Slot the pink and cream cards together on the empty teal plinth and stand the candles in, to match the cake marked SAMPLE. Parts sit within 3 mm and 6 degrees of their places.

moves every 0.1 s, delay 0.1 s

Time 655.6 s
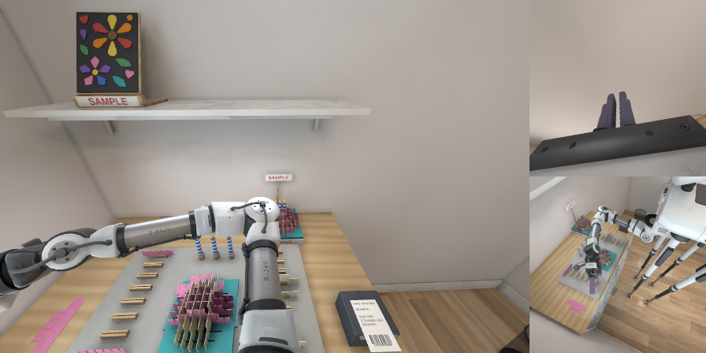C529 R364571276415509448507600508008e499576335

R500534506511502489500e497494499
R500531509510503490500e498493499
R500527510509503491500e498492499
R500523510507503492500e498492499
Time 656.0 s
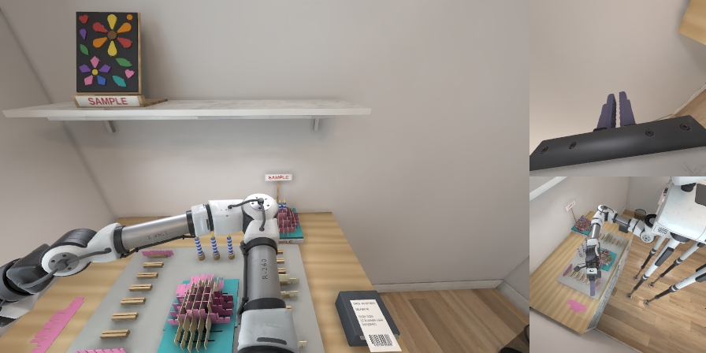C529 R364585279417530454522595522008e499573335

R500519509506503494500e498493499
R500515509505503495500e500497500
R500510507504502497500e500499500
R500506504502501498500e500499500
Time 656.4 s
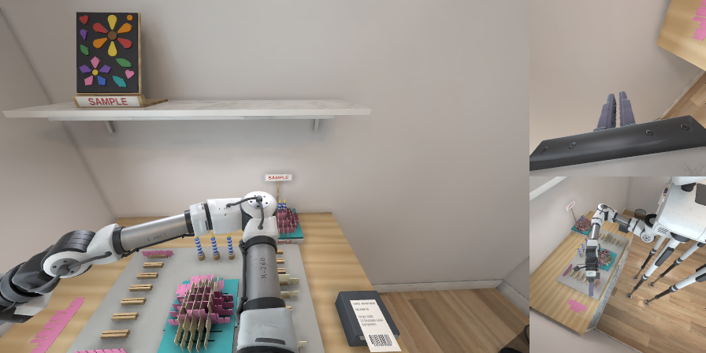C529 R364592283418541460531591528008e498571335

R500503502501501499500e501498500
Re501498500
hold
hold
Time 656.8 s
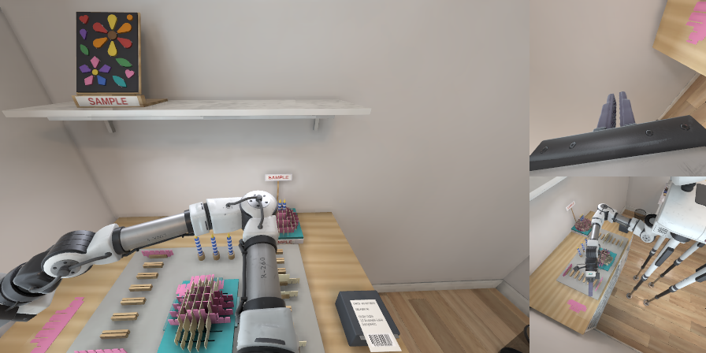C529 R364593284418542462533590529008e498570335

R503501502502498498505
R506501504505496497500
R511502508508493494500
R517503511512489491500
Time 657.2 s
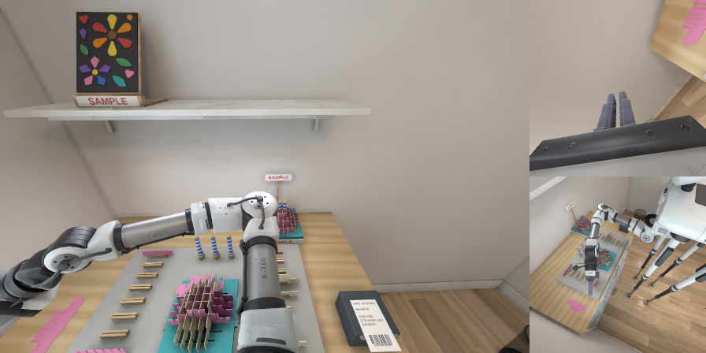C529 R366594285421546461534588534008e499571335

R524505516517484488500
R530506519521481485500
R533506522523479482500
R535505524524478481500
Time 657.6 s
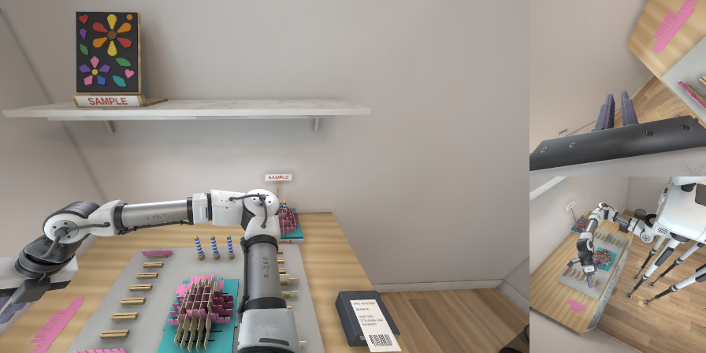C529 R377596292441570459538568563013e499569335

R536505525524478481500
R537505526524479482500
R538504526523479483500
R539503527522479484500
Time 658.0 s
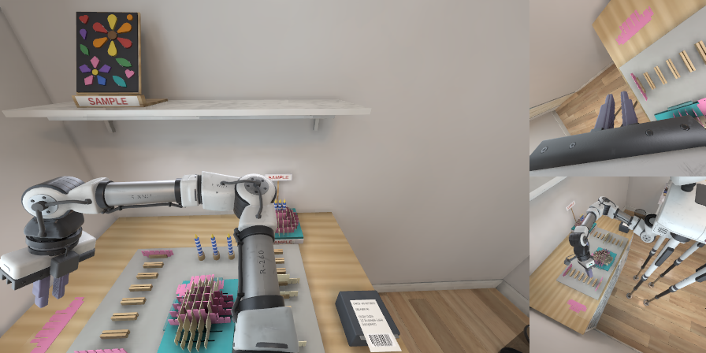C529 R392598302473593474527533590013e496557332

R540503527520480485500e504484495
R541503526518481487500e508496499
R541502525515482490500e517501501
R542502525512483492500
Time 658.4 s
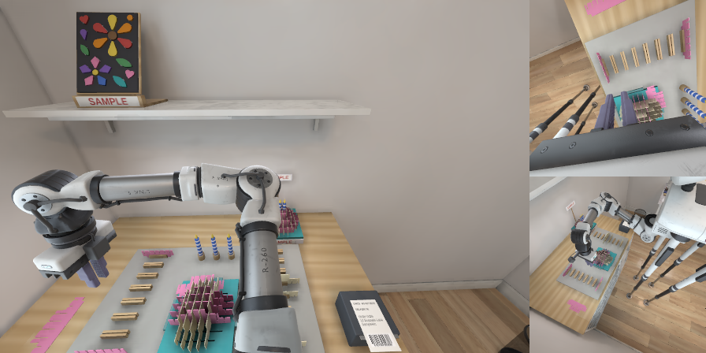C529 R409599312497600496503504600013e498550330

R543502524508485495500
R544502522505486496500
R546502521502486498500e546501494
R546502520500487499500e549503492
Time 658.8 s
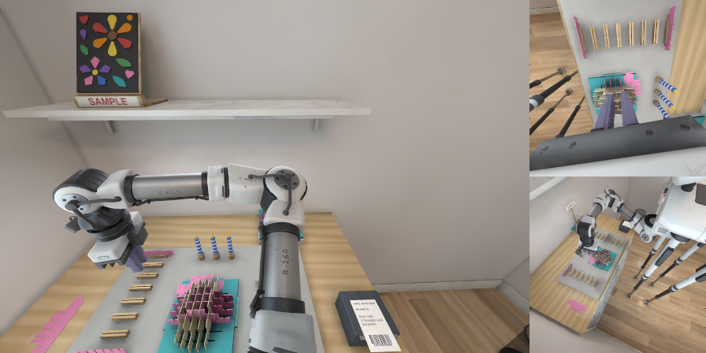C529 R427599322504600506481494598013e511551330

R547501520498488500500
R548502519497488501500
R548502519497488501500
R546502518497488501500
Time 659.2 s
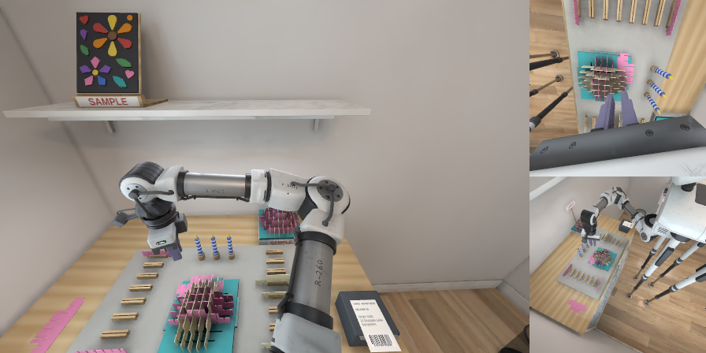C529 R447600330502600504464497593013e532555326

R540501515497490500500e536507483
R533501512498492500500e528503484
R522501508499494500500
R513501505
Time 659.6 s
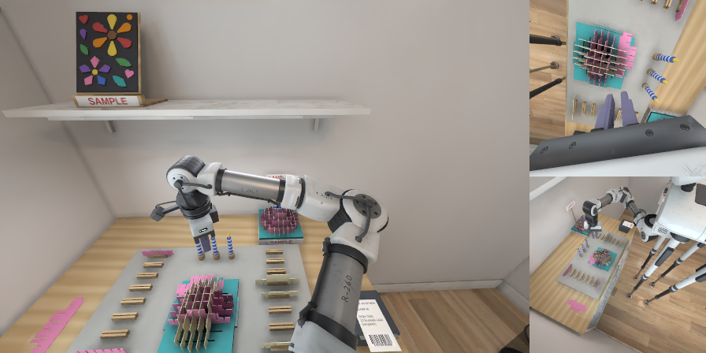C529 R463600336500600501451499587013e548559319

R506500503
R502500501
hold
hold
R500500500500499500500
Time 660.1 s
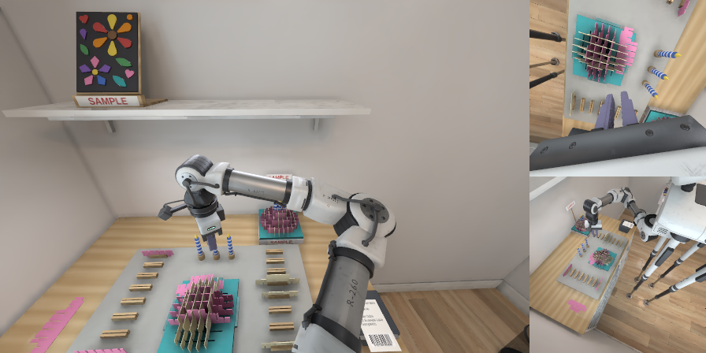C529 R465601337500600501450500587013e551560318

B497504500
B492511500
B486519500
B481526500
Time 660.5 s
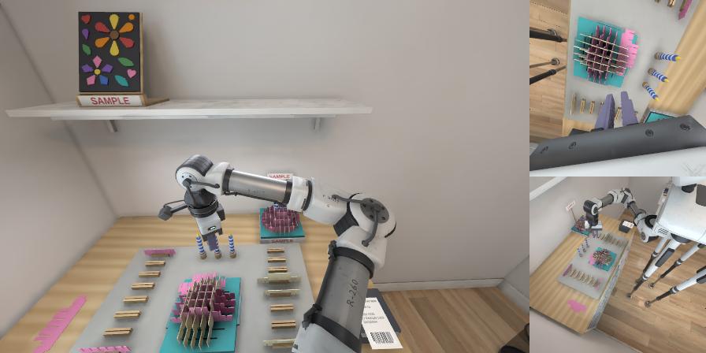C529 R465601337500600501449500586013e552560318

B477532500
B474536500
B472539500
B470541500
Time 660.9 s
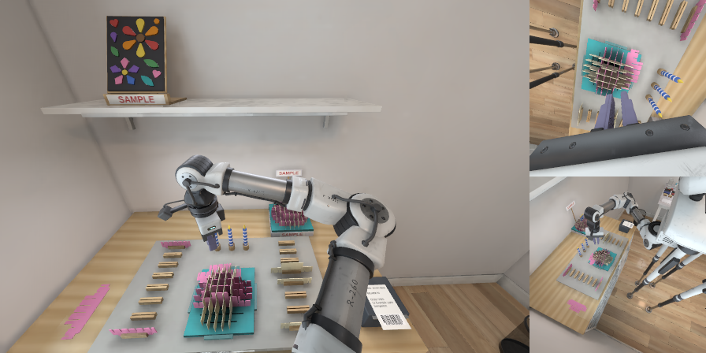C529 R465601337500600501449500586013e553560319

B470541500
B472539500
B475535500
B478530500
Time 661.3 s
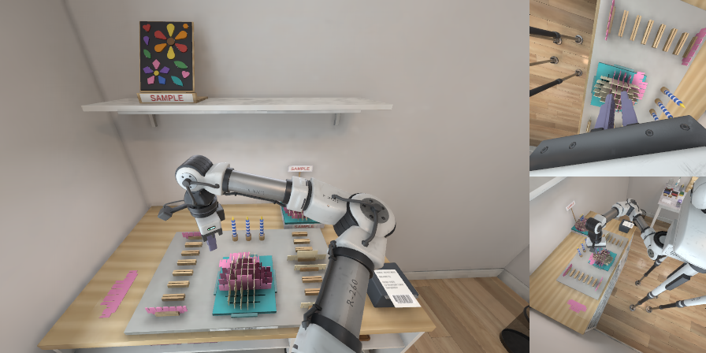C529 R465601337500600501449500586013e553560319

B482524500
B487518500
B493510500
hold
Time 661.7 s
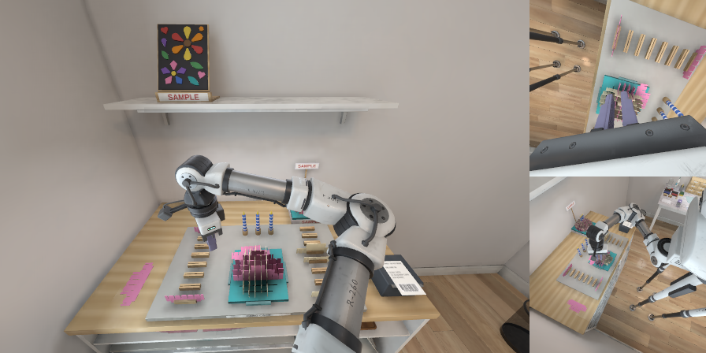C529 R465601337501600501449500586013e552560319

hold
hold
hold
hold
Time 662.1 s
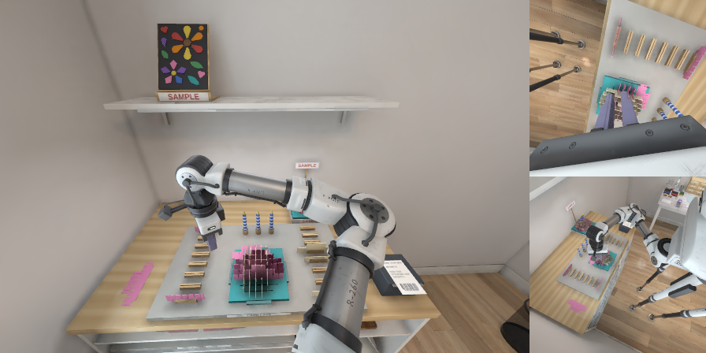C529 R465601337500600501449500586013e551560318

R505500503500498500500e503498497
R511500507500495500500e508493492
R520500514500488500500e515493487
R528500519500481500500e519499485
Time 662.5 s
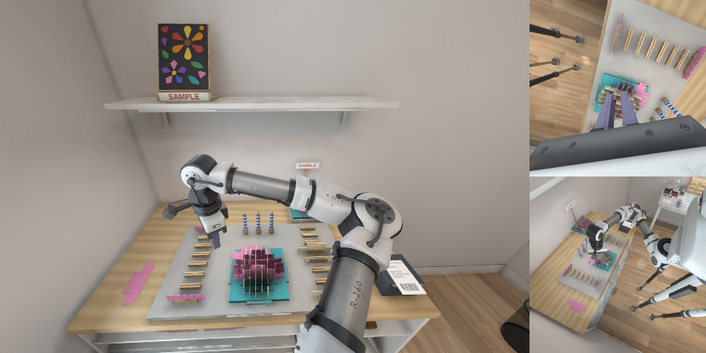C529 R468601339500600501445500583013e553559316

R535500524500473500500e521498482
R537500526500468500500e520502483
R537501526500466500500e517500484
R536504525500465500500e516501485
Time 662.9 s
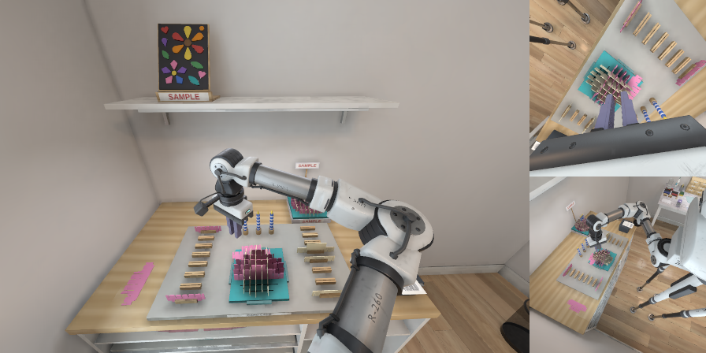C529 R482601348500600501417500556013e561558310

R537510525501466500500e514508488
R536519525501468500500
R531531522500475500500
R525540518500482499500
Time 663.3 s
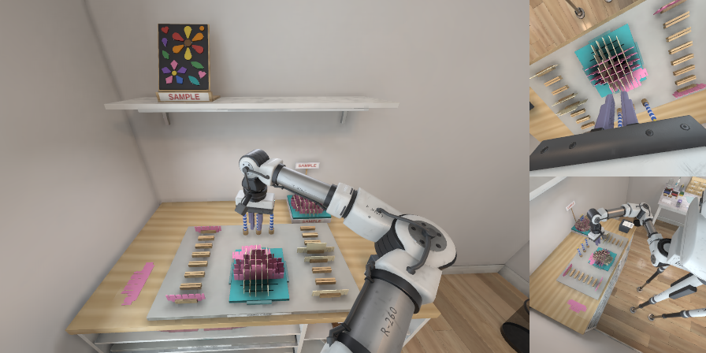C529 R498606359499600501401499512013e567563304

R517547512501489499500
R511549508501494500500
R505547504
R501541501500499500500
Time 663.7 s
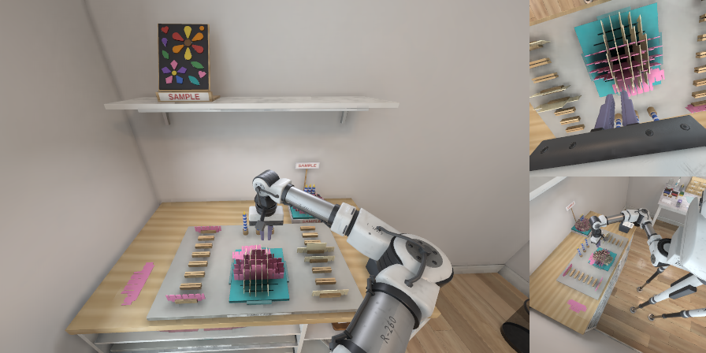C529 R504626363500600501400500498013e571574303

R500529500
R500518500
R500508500
hold
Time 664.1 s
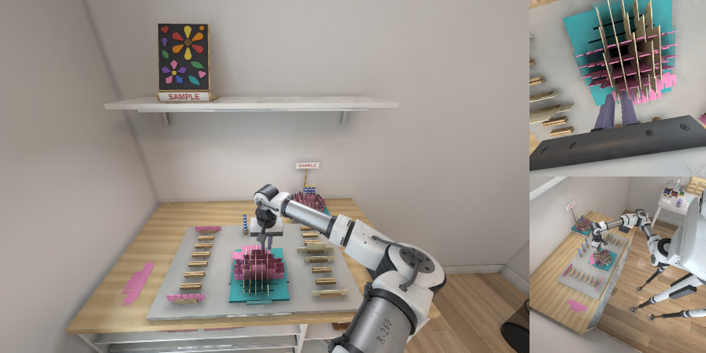C529 R505637364500600501400500497013e571580303

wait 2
R500501500
R501503500
R501505500
R501506500
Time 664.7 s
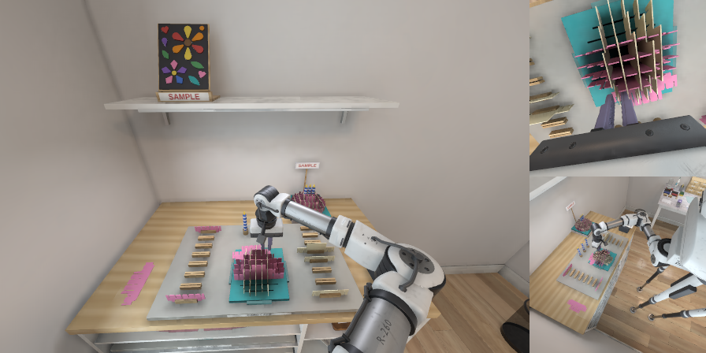C529 R505638364500600501400500498013e571581303

R501506500
R501506500
R501506500
R501506500
